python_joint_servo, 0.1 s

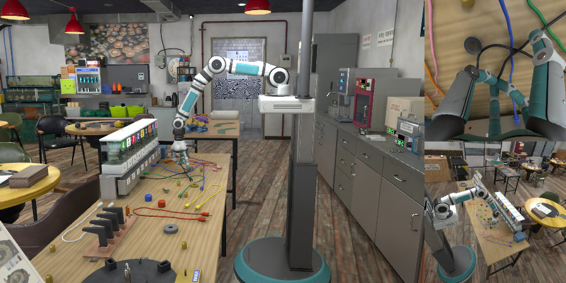R joints -4 72 79 0 28 -20, 638 38 870, 0 0 -100, 92 40 0, 0, tips 0 -8 136, 89 -29 145, 5 5 136, -5 5 137, -89 -29 145. Torso joints 919. Base. Camera 240 1943 1418, 10 -97 -21, -99 -10 -1
arm.servo_j([-0.065, 1.255, 1.387, 0.002, 0.493, -0.345])
arm.gripper.move(0.000)
arm.move_thumb(0.000, -0.008, 0.136)
arm.move_index(0.089, -0.029, 0.145)
arm.move_middle(0.005, 0.005, 0.136)
arm.move_ring(-0.005, 0.005, 0.137)
arm.move_little(-0.089, -0.029, 0.145)
torso.move(0.919)
base.move(0.000, 0.000, 0.000)

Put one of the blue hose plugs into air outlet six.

arm.servo_j([-0.066, 1.255, 1.389, 0.000, 0.491, -0.342])
arm.gripper.move(0.001)
arm.move_thumb(0.000, 0.002, 0.128)
arm.move_middle(-0.001, -0.001, 0.130)
arm.move_ring(0.000, -0.001, 0.130)
arm.move_little(-0.090, -0.029, 0.145)
